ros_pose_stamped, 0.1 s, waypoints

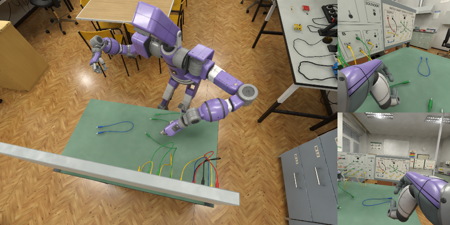R 377 -344 232, 22 62 -75, 88 20 42, 9, tips 18 30 106, 18 65 108, 6 43 74, -10 40 66. L 428 207 126, -5 -56 -83, -100 8 0, 10, tips 17 -30 106, 18 -65 108, 6 -43 74, -10 -40 66. Base. Camera 709 492 1018, -37 -32 -87, -59 80 -4
right_pose: {position: {x: 0.3770, y: -0.3444, z: 0.2319}, orientation: {x: -0.532, y: -0.769, z: -0.340, w: 0.094}}
right_gripper: {position: 0.0092}
right_thumb: {thumb_x: 0.0176, thumb_y: 0.0297, thumb_z: 0.1062}
right_index: {index_x: 0.0177, index_y: 0.0646, index_z: 0.1076}
right_middle: {middle_x: 0.0063, middle_y: 0.0433, middle_z: 0.0738}
right_ring: {ring_x: -0.0101, ring_y: 0.0405, ring_z: 0.0657}
left_pose: {position: {x: 0.4279, y: 0.2069, z: 0.1265}, orientation: {x: 0.648, y: -0.702, z: 0.200, w: 0.217}}
left_gripper: {position: 0.0095}
left_thumb: {thumb_x: 0.0174, thumb_y: -0.0295, thumb_z: 0.1063}
left_index: {index_x: 0.0175, index_y: -0.0647, index_z: 0.1077}
left_middle: {middle_x: 0.0060, middle_y: -0.0435, middle_z: 0.0738}
left_ring: {ring_x: -0.0104, ring_y: -0.0400, ring_z: 0.0658}
base: {forward: 0.0000, left: 0.0000, turn_left: 0.000}

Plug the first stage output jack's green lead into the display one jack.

right_pose: {position: {x: 0.3780, y: -0.3444, z: 0.2320}, orientation: {x: -0.532, y: -0.769, z: -0.340, w: 0.097}}
right_gripper: {position: 0.0090}
right_thumb: {thumb_x: 0.0176, thumb_y: 0.0299, thumb_z: 0.1062}
right_index: {index_x: 0.0178, index_y: 0.0647, index_z: 0.1076}
right_middle: {middle_x: 0.0063, middle_y: 0.0434, middle_z: 0.0740}
right_ring: {ring_x: -0.0102, ring_y: 0.0405, ring_z: 0.0658}
left_pose: {position: {x: 0.4288, y: 0.2062, z: 0.1265}, orientation: {x: 0.649, y: -0.701, z: 0.199, w: 0.218}}
left_thumb: {thumb_x: 0.0175, thumb_y: -0.0296, thumb_z: 0.1060}
left_index: {index_x: 0.0175, index_y: -0.0640, index_z: 0.1076}
left_middle: {middle_x: 0.0058, middle_y: -0.0436, middle_z: 0.0732}
left_ring: {ring_x: -0.0104, ring_y: -0.0403, ring_z: 0.0653}
base: {forward: 0.0067, left: -0.0138, turn_left: 0.001}
